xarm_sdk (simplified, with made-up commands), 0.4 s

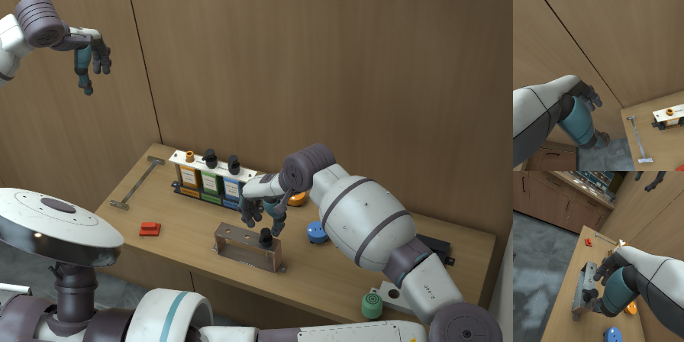R 528 -268 149, -1 0 -100, 47 88 0, 41, tips 21 28 153, 34 89 154, 8 89 155. L 741 178 375, 0 0 -100, -100 0 0, 64, tips 21 -16 153, 34 -100 155, 9 -100 155. Camera -487 -535 1301, 70 19 -68, 20 -98 -7
right.set_servo_cartesian([527.7, -268.1, 148.9, -179.9, -0.3, 152.2])
right.set_gripper_position(289)
right.move_thumb(21.1, 27.8, 152.9)
right.move_index(34.2, 88.6, 154.2)
right.move_middle(8.5, 88.7, 154.7)
left.set_servo_cartesian([740.6, 178.0, 375.2, -180.0, 0.0, -90.0])
left.set_gripper_position(458)
left.move_thumb(21.1, -15.6, 153.0)
left.move_index(33.8, -100.1, 154.8)
left.move_middle(9.1, -100.2, 154.7)

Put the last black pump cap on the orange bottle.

right.set_servo_cartesian([527.9, -268.8, 130.4, -180.1, 0.2, 152.7])
right.move_thumb(21.1, 27.3, 152.9)
right.move_middle(8.5, 88.8, 154.7)
left.set_servo_cartesian([740.5, 178.0, 375.2, -180.0, 0.0, -90.0])
left.set_gripper_position(459)
left.move_thumb(21.2, -15.4, 152.9)
left.move_index(33.8, -100.3, 154.8)
left.move_middle(9.0, -100.4, 154.9)
